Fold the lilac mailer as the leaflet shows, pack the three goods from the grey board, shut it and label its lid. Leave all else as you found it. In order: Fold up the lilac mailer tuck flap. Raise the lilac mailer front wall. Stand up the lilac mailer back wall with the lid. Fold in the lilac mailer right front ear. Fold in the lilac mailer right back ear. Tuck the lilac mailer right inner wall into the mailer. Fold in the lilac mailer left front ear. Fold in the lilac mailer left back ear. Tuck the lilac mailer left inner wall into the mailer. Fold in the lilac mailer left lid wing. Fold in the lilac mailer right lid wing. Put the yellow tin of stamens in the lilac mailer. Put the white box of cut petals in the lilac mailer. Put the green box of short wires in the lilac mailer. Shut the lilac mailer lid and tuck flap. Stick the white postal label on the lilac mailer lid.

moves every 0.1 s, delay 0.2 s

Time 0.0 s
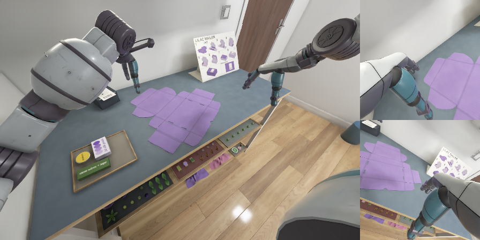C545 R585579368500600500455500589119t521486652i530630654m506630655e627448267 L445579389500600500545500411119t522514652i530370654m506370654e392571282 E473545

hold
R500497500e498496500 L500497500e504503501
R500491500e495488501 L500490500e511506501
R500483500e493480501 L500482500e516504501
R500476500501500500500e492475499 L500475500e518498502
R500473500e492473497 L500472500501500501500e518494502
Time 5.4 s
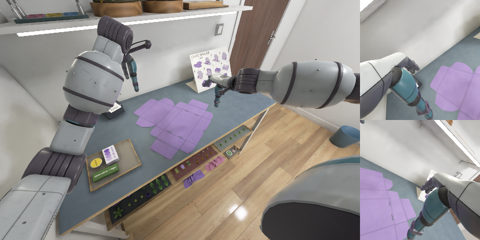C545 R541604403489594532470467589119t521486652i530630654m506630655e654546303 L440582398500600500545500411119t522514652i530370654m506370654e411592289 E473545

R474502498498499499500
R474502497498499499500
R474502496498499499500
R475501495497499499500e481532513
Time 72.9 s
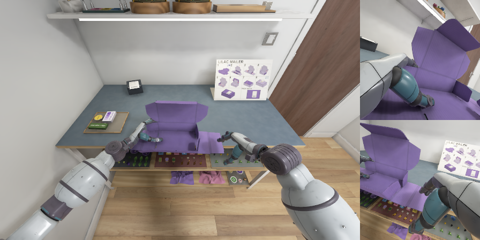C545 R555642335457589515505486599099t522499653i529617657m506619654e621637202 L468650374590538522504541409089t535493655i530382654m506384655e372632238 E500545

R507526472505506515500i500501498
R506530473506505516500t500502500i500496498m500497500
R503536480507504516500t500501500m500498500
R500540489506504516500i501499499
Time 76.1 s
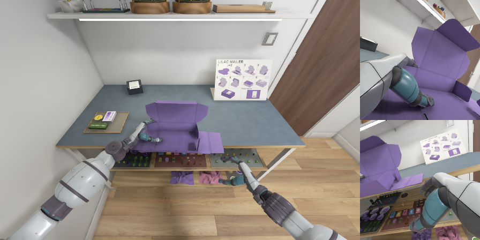C545 R557667324429560537530478593090t521503653i530613655m506613654e638616180 L468650375590538522505541409089t535493655i530382654m506384655e372633239 E500545

R496473521501502498500e501504515
R492462508502503496500
R485458500503503492500
R479461498503504489500
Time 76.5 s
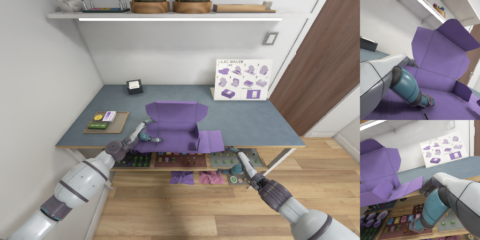C545 R555656333433562540532476592090t521503653i530613655m506613654e639618188 L468650375590538522504541409090t535493655i530382654m506384655e372633238 E500545

R474466500503506486500e475528503
R473471500503508485500e466535507
R474478501503510486500e454542507
R476485502502513487500e443545508
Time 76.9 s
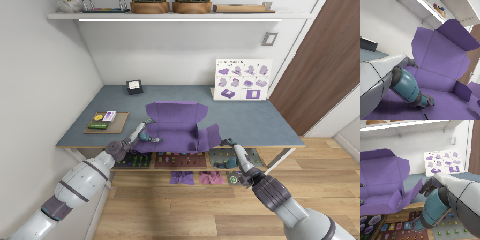C545 R547643333447571547533467588090t521503653i530614655m506613654e633625189 L468650375590538522504541409090t535493655i530382654m506384655e372633238 E500545

R476489503502514487500
R476490503502514487500
R476490503502514487500
R476491505502514487500e433529516
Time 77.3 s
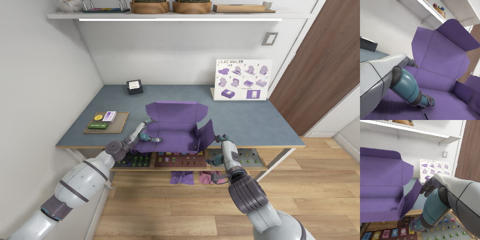C545 R537636334474578558543456579090t521503653i530613655m506613654e602647193 L468650375590538522504541409090t535493655i530382654m506384655e372633238 E500545

R475493509503512486500e442522519
R475496514504509485500i500499500e453515521
R475499518505503485500e473509522
R477501521506497485500m500499500
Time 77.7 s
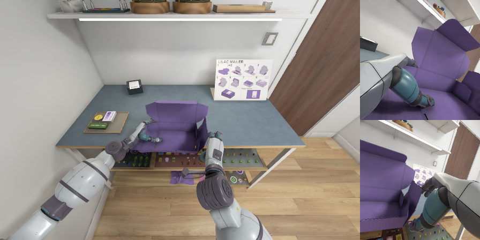C545 R529632337498578563547445569090t521503653i530613655m506613654e582655199 L468650375590538522505541409090t535493655i530382654m506384655e372633238 E500545

R483502519504490488500t500501500i500499500
R487502515501484492500t500506500i500496500m500498500
R490502511499482494500
R492502508498481496500t501506500i500496500m500498500e547486521
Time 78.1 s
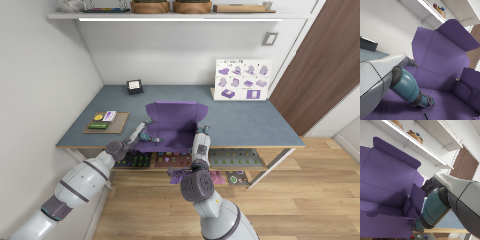C545 R521632345507573568527433569088t521503653i529612655m506612655e581656210 L468650375590538522505541409090t535493655i530382654m506384655e372633238 E500545

R492503506495481497500t501506500i501497500m500497500e549483524
R493504505493482497500i501497500m500496500e546481528
R493505505490484497500t502506500i501497500m500496500e541479532
R494505505488485497500t502506500i501496500m500496500e536478536
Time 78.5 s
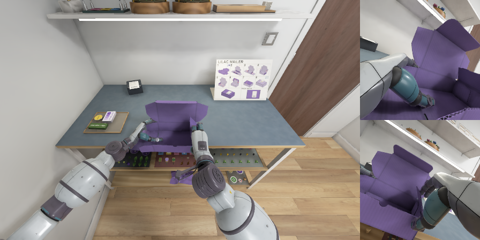C545 R517633347494577564503436577080t520508653i529607654m506609655e600650220 L468650375590538522505541409090t535493655i530382654m506384655e372633238 E500545

R495505505487486497500t502506500i501496500m500497500e531478539
R495506505486487496500i501496500m500497500e526479540
R495506505485489495500t501506500i501495500m500497500e518480540
R496506505485490494500t501505500m500497500
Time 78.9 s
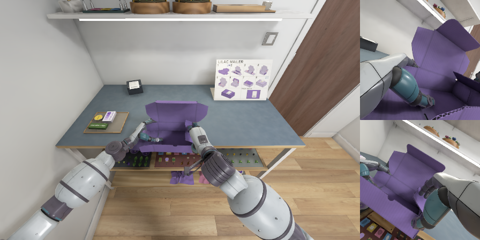C545 R514635348488587547483451586072t521512653i529604654m506605655e613641236 L468650375590538522505541409089t535493655i530382654m506384655e372633238 E500545

R496507504485491494500t501504500i500498500
R497507504485492493500t501500500i500501500m500501500
R498507504486493491500t500497500i500503500m500502500
R498507503487493490500
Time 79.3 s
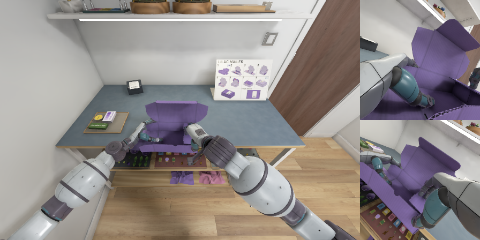C545 R513637349492596527468472591067t522515653i530601654m506602654e616634252 L468650375590538522505541409089t535493655i530382654m506384655e373633238 E500545

R498508503487494489500m500502500
R499509503488495488500
R499508503490497490500
R500506502492499492500
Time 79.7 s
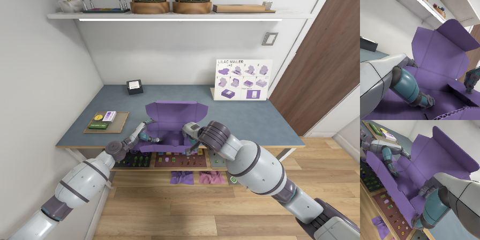C545 R513640349507599510457493590073t522511653i530604654m506605654e613630265 L468650375590538522505541409089t535493655i530382654m506384655e373633238 E500545

hold
R500503501
R500502501m500499501
hold
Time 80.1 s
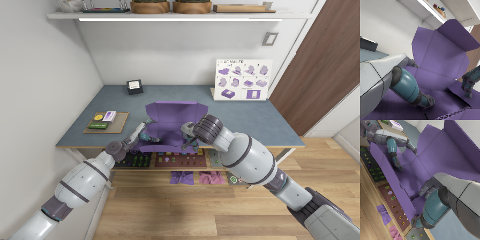C545 R513641349514599504456502590073t522511653i530604654m506605654e610629270 L468650375590538522505541409089t535493655i530382654m506384655e373633238 E500545

hold
R502502500500497498500t499499500i500501500m501500500
R503502499500494496500i500502500m501501500
R505503499501490495500t499496500i500504500m500503500
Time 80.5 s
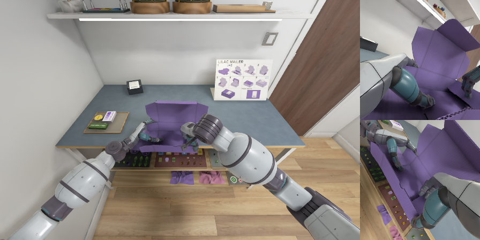C545 R513641349514599504456503590073t522511653i530604654m506605655e610629270 L468650375590538522505541409089t535493655i530382654m506384655e373633238 E500545

R506503498502487494500t500498500i500501500m500501500
R507503500503486493500t500496500i500503500m500503500
R506503503504485492500t500499500i500501500m500501500
R506504507505485492500
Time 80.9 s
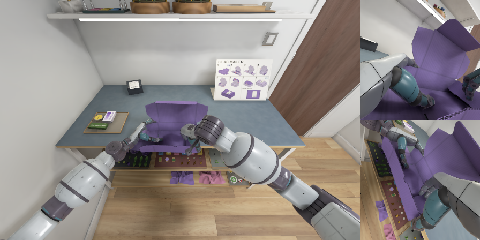C545 R516642348523597511440505580079t521508653i530607654m506609654e615624271 L468650375590538522505541409089t535493655i530382654m506384655e373633238 E500545

R506504509506484493500t500502500i500498500m499498500e516485502
R505504510505484496500t500504500m499499500e518484500
R504504511504483498500t501509500i500494500m499497500
R504504511504482500500t501518500i500489500m500494500
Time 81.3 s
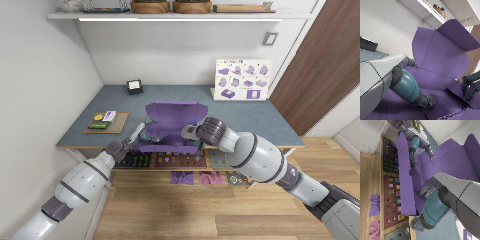C545 R518643352528592526423505564079t521509653i530607654m506608654e622618272 L468650375590538522505541409089t535493655i530382654m506384655e373633238 E500545

R504504511504482501500t501519499i500487500m500492500
R504504512504483501500t501516498i499488499m500493499
R504504512504482500500t499491500i500502500m500498500
R504504512504482500500t499486501i500506500
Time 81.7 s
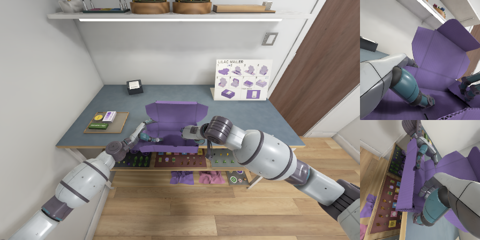C545 R519644356520590538409502541050t522528652i530596654m506601654e629612271 L468651375590538522505541409089t535493655i530382654m506384655e373633238 E500545

R505504513503482501500t499489501i500505501m500498501
R504505513503483501500i500501500m500498500
R504504513504484501500t500503500i500501500m500499500
R504504513505489501500m500497500
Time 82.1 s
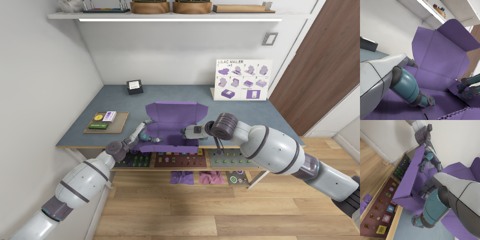C545 R520645361508588547401501516064t521516653i530602655m506599655e634605272 L468651375590538522505541409089t535493655i530382654m506384655e373633238 E500545

R504504513505494501500t500507500i500496500m500498500
R503504512505497501500
R503504512505499501500t500505500i500494500m500499500
R503505510505500501500t500504500i500494500m500498500
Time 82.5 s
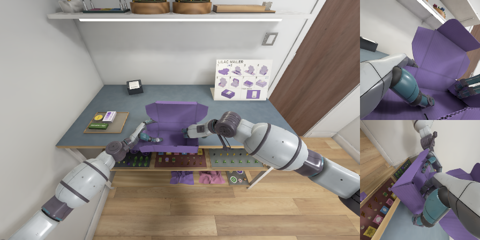C545 R521646366501584554400499504057t521522653i530602655m506597654e636603272 L468651375590538522505541409089t535493655i530382654m506384655e373633238 E500545

R503505508505500501500m500497500
R502505505504500501500t500503500i500495500
R502505504504500500500t500503500i500495500m500497500
R502506504504500499500t500503499i500495499
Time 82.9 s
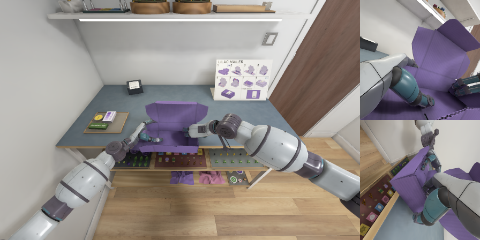C545 R522648370499580560400497503050t522526653i530598655m506595654e637604270 L468651375590538522505541409089t535493655i530382654m506384655e373633238 E500545

R502506503504500500500t500503499i500495499m500497499
R502506502504500500500t500503500i500495500m500497500
R503506502504500499500t500503500i500495500
R502505503t500504499i500495500m500498500
